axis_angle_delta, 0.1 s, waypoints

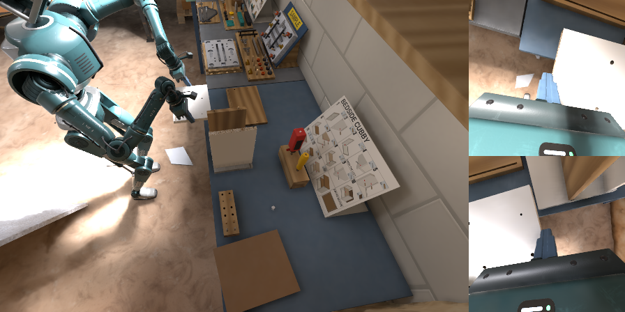R 515 -214 952, 35 -5 -94, 0 -100 5, 0. L 510 43 941, 35 -1 -94, 3 -100 2, 0. Base. Camera 602 -910 1712, 9 53 -85, 99 -15 1

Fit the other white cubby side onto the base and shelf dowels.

right position: -0.3 0.3 0.3; rotation: 0.59 -0.36 0.73 1.4; gripper: 0.0
left position: -0.2 -0.6 0.5; rotation: -0.88 -0.45 0.18 1.0
base: -0.2 -0.1 0.0
